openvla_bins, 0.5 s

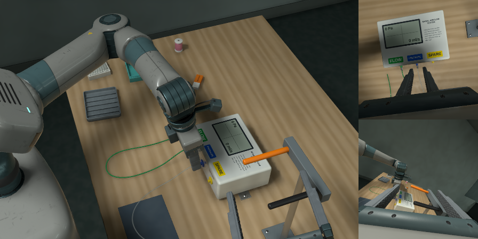R 163 129 866, -9 -68 72, 93 -31 -18, 128. L 37 106 1244, 17 61 78, 34 71 -62, 32. Camera 1056, -1 -68 -74

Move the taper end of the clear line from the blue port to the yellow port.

128 128 128 128 128 128 255 130 137 142 119 111 144 63
